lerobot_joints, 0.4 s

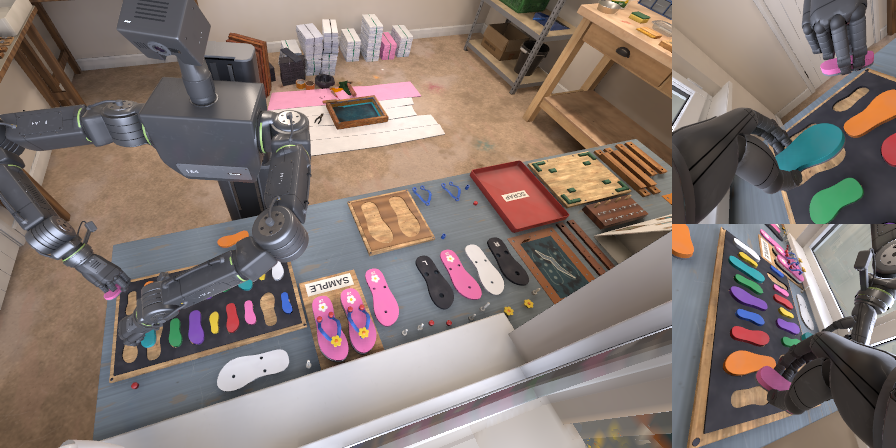R joints 100 80 -125 126 92 -34 -35, 393 -241 841, 10 -3 -99, 34 94 1, 18, tips 13 23 104, 20 54 105, 5 54 106, -8 34 52, -18 33 47. L joints 90 8 -111 79 100 -32 -2, 511 -124 842, -7 -2 -100, -34 94 0, 29, tips 12 -18 104, 19 -59 106, 5 -59 105, -8 -35 52, -18 -34 47. Torso joints 671. Base. Camera 753 320 1678, -59 2 -81, -3 100 5
{"right_j1.pos": 100.5, "right_j2.pos": 80.4, "right_j3.pos": -124.5, "right_j4.pos": 126.2, "right_j5.pos": 92.4, "right_j6.pos": -33.8, "right_j7.pos": -35.2, "right_grip.pos": 23, "right_thumb_x.pos": 12.7, "right_thumb_y.pos": 23.0, "right_thumb_z.pos": 104.3, "right_index_x.pos": 19.9, "right_index_y.pos": 53.6, "right_index_z.pos": 105.2, "right_middle_x.pos": 5.4, "right_middle_y.pos": 53.9, "right_middle_z.pos": 105.6, "right_ring_x.pos": -8.4, "right_ring_y.pos": 33.6, "right_ring_z.pos": 52.5, "right_little_x.pos": -18.0, "right_little_y.pos": 33.1, "right_little_z.pos": 47.0, "left_j1.pos": 90.0, "left_j2.pos": 7.9, "left_j3.pos": -111.0, "left_j4.pos": 78.9, "left_j5.pos": 99.8, "left_j6.pos": -32.4, "left_j7.pos": -2.0, "left_grip.pos": 36, "left_thumb_x.pos": 11.5, "left_thumb_y.pos": -17.9, "left_thumb_z.pos": 104.4, "left_index_x.pos": 19.5, "left_index_y.pos": -59.1, "left_index_z.pos": 105.5, "left_middle_x.pos": 5.0, "left_middle_y.pos": -59.3, "left_middle_z.pos": 104.9, "left_ring_x.pos": -8.2, "left_ring_y.pos": -34.7, "left_ring_z.pos": 51.9, "left_little_x.pos": -17.9, "left_little_y.pos": -33.9, "left_little_z.pos": 46.8, "t1.pos": 671.2, "forward.pos": 0.0, "left.pos": 0.0, "turn_left.pos": 0.0}

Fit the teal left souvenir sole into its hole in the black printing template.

{"right_j1.pos": 100.5, "right_j2.pos": 80.4, "right_j3.pos": -124.5, "right_j4.pos": 126.3, "right_j5.pos": 92.2, "right_j6.pos": -33.9, "right_j7.pos": -35.0, "right_grip.pos": 4, "right_thumb_x.pos": 12.8, "right_thumb_y.pos": 26.9, "right_thumb_z.pos": 103.7, "right_index_x.pos": 19.5, "right_index_y.pos": 52.5, "right_index_z.pos": 105.3, "right_middle_x.pos": 5.2, "right_middle_y.pos": 52.0, "right_middle_z.pos": 105.2, "right_ring_x.pos": -8.6, "right_ring_y.pos": 33.7, "right_ring_z.pos": 52.4, "right_little_x.pos": -17.7, "right_little_y.pos": 33.0, "right_little_z.pos": 46.8, "left_j1.pos": 90.0, "left_j2.pos": 8.1, "left_j3.pos": -111.0, "left_j4.pos": 79.1, "left_j5.pos": 99.7, "left_j6.pos": -32.3, "left_j7.pos": -1.9, "left_grip.pos": 17, "left_thumb_x.pos": 11.4, "left_thumb_y.pos": -22.1, "left_thumb_z.pos": 103.4, "left_index_x.pos": 19.2, "left_index_y.pos": -57.5, "left_index_z.pos": 105.0, "left_middle_x.pos": 5.0, "left_middle_y.pos": -58.1, "left_middle_z.pos": 104.6, "left_ring_x.pos": -8.3, "left_ring_y.pos": -34.4, "left_ring_z.pos": 52.1, "left_little_x.pos": -17.5, "left_little_y.pos": -33.4, "left_little_z.pos": 47.2, "t1.pos": 671.2, "forward.pos": 12.2, "left.pos": -10.3, "turn_left.pos": -0.8}
